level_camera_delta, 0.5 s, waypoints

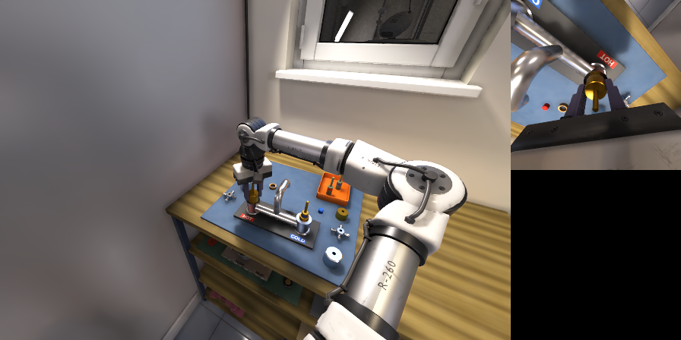R -8 433 474, 0 100 0, -92 1 -40, 35. Base. Camera 526, 0 58 82, 100 0 0

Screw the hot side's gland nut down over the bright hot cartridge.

R500500499500626501465 B500500500
